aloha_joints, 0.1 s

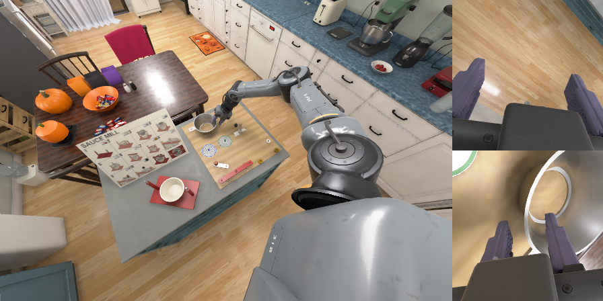R joints 58 67 -94 62 -31 18 -29, 514 -563 967, 39 23 -89, 77 45 46, 40. L joints -17 127 24 123 -72 31 141, 386 370 1331, 0 0 -100, 0 -100 0, 94. Torso joints 708. Base. Head -63 63. Camera 189 -56 1741, 21 -40 -89, -89 -45 0
[-0.297, 2.216, 0.423, 2.141, -1.251, 0.534, 2.465, 1.00, 1.013, 1.178, -1.639, 1.089, -0.541, 0.320, -0.501, 0.42, 0.708, 0.000, 0.000, 0.000, -1.101, 1.101]

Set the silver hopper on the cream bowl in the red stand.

[-0.297, 2.216, 0.423, 2.141, -1.251, 0.534, 2.465, 1.00, 0.990, 1.131, -1.640, 1.034, -0.519, 0.327, -0.500, 0.42, 0.708, 0.000, 0.000, 0.000, -1.099, 1.100]
